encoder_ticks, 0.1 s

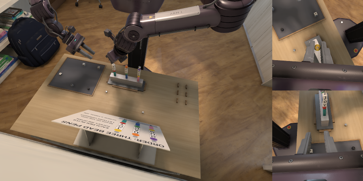R joints 91 92 -126 123 -37 27 -152, 305 -205 229, 0 77 -64, 100 0 0, 28. L joints 92 25 -107 111 -49 13 -123, 336 -59 261, -25 -43 -86, -87 50 0, 13. Torso joints 737. Base. Camera 799 142 786, -50 -7 -86, -22 97 5
3087,3093,612,3444,1621,2356,313,28,3098,2337,827,3315,1491,2197,649,13,737,0,0,2048

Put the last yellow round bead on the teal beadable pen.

3087,3093,612,3444,1621,2356,313,28,3094,2329,827,3312,1493,2192,652,0,737,0,0,2048
